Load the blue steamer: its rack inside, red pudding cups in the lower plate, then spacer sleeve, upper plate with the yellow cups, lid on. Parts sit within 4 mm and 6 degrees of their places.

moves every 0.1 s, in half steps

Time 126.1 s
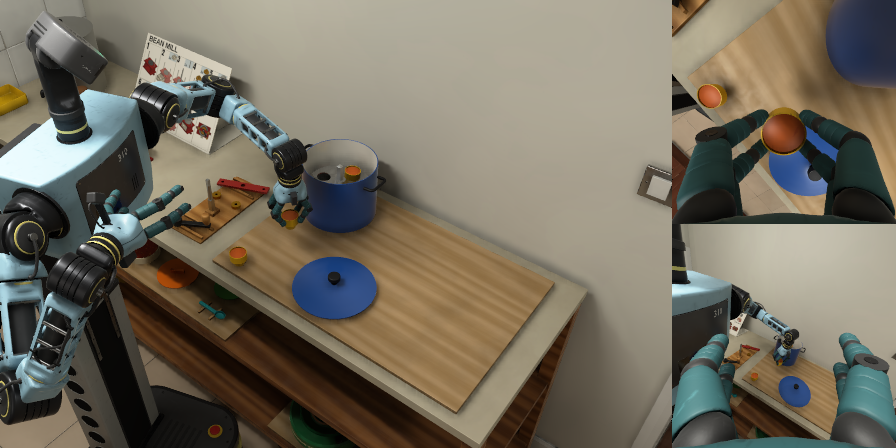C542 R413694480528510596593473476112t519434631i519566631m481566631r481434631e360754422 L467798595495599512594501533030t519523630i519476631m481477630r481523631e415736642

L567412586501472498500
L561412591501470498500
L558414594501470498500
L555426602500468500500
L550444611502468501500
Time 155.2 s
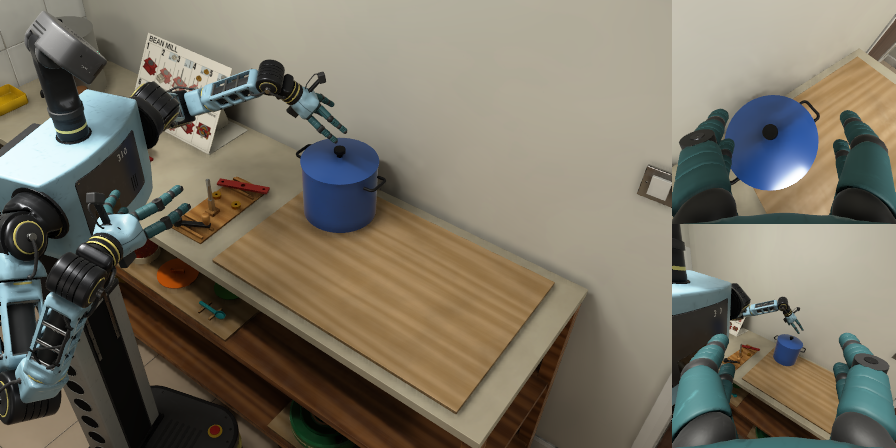C542 R413694480528510596593473476112t519434631i519566631m481566631r481434631e361754422 L493752636569570519526500403112t518567631i519434631m481434631r481566631e388746641

hold
hold
hold
hold
hold
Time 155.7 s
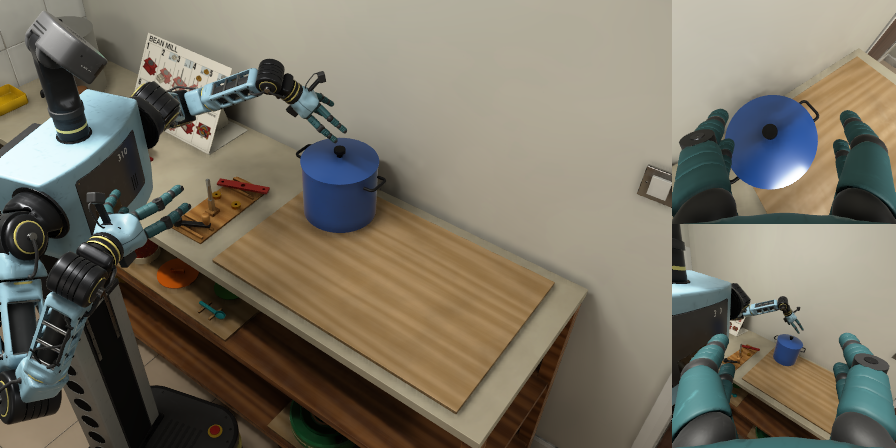C542 R413694481528510596593473476112t519434631i519566631m481566631r481434631e361754422 L493752636569570518526500403112t518567631i519434631m481434631r481566631e388746641

hold
hold
hold
hold
hold
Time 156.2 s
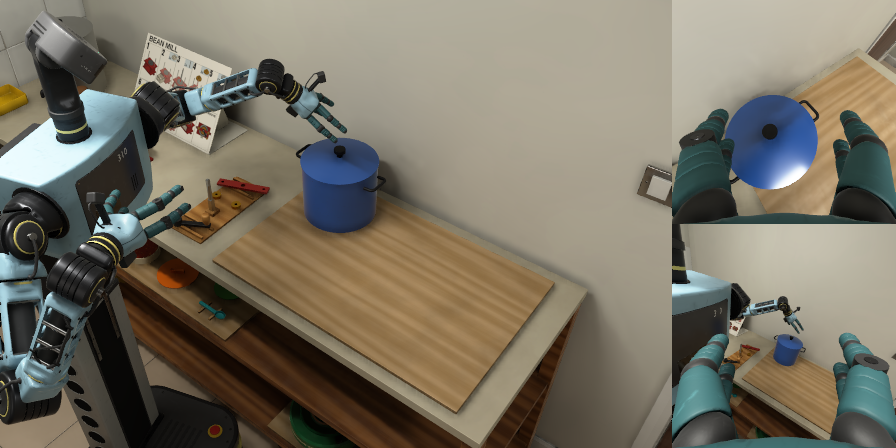C542 R413694481528510596593473476112t519434631i519566631m481566631r481434631e361754422 L493752636569570518526500403112t518567631i519434631m481434631r481566631e388746641

done
